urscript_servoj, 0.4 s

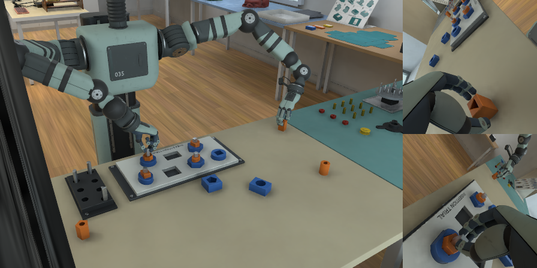R joints 114 36 52 123 23 -9 -95, 374 -42 74, 0 1 -100, -2 100 1, 5, tips 13 30 104, 20 48 105, 5 48 105, -9 34 50. L joints 139 65 -18 70 -8 -62 -117, 385 536 41, 1 0 -100, -41 91 0, 40, tips 12 -13 104, 20 -66 105, 5 -66 105, -8 -34 56. Torso joints 715. Base. Camera 1344 -406 698, -75 44 -49, 50 87 1
servoj([1.9897, 0.6352, 0.9088, 2.1396, 0.4002, -0.1624, -1.6663]) # right
rq_move(238) # right
set_thumb([0.013, 0.030, 0.104]) # right
set_index([0.020, 0.048, 0.105]) # right
set_middle([0.005, 0.048, 0.105]) # right
set_ring([-0.009, 0.034, 0.050]) # right
servoj([2.4247, 1.1338, -0.3140, 1.2299, -0.1483, -1.0881, -2.0430]) # left
rq_move(127) # left
set_thumb([0.012, -0.013, 0.104]) # left
set_index([0.020, -0.066, 0.105]) # left
set_middle([0.005, -0.066, 0.105]) # left
set_ring([-0.008, -0.034, 0.056]) # left
set_torso([0.715])
set_base([0.000, 0.000, 0.0000])

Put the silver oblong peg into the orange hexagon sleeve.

servoj([1.9621, 0.6283, 0.8939, 2.1293, 0.3840, -0.1425, -1.6895]) # right
rq_move(255) # right
set_thumb([0.015, 0.035, 0.102]) # right
set_index([0.019, 0.045, 0.104]) # right
set_middle([0.005, 0.045, 0.104]) # right
set_middle([0.005, -0.066, 0.106]) # left
